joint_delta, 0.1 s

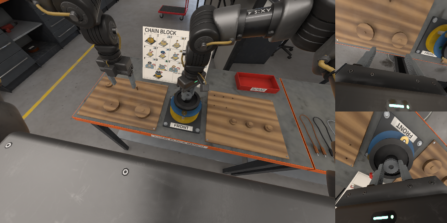R joints 108 1 -107 97 -71 16 140, 484 -11 152, 0 0 -100, -72 70 0, 39. L joints 125 39 -119 125 -70 19 -9, 442 270 214, 0 0 -100, -3 -100 0, 80. Torso joints 796. Base. Camera 117 13 588, 51 10 -86, 19 -98 0

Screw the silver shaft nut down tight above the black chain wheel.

R502498497500503501731515 L500501500500500500500500 B500500500
